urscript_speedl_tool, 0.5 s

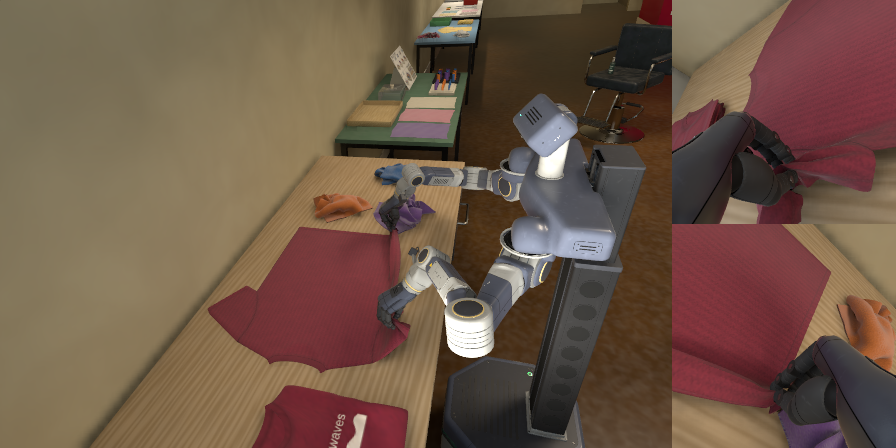R 139 920 1388, 16 99 -6, -94 17 29, 0, tips 14 44 122, 22 53 126, 2 48 124, -12 47 122, -28 49 109. L 84 919 902, 0 100 0, 99 0 10, 1, tips 16 -38 124, 22 -55 125, 4 -54 124, -13 -50 122, -28 -52 109. Base. Camera 1801, -5 54 84, 100 9 0

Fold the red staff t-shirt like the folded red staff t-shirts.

speedl(in_tool([0.000, 0.000, 0.000, 0.00, 0.00, 0.00]), a=5) # right
rq_move(255) # right
set_thumb([0.000, 0.000, 0.000]) # right
set_index([0.000, 0.000, 0.000]) # right
set_middle([0.000, 0.000, 0.000]) # right
set_ring([0.000, 0.000, 0.000]) # right
set_little([0.000, 0.000, 0.000]) # right
speedl(in_tool([0.018, -0.044, -0.062, 0.00, 0.00, 0.19]), a=5) # left
rq_move(255) # left
set_thumb([0.001, -0.003, 0.000]) # left
set_index([0.000, 0.002, 0.001]) # left
set_middle([0.000, 0.000, 0.000]) # left
set_ring([0.000, 0.002, 0.000]) # left
set_little([0.000, 0.002, 0.000]) # left
set_base([0.000, 0.000, 0.000])
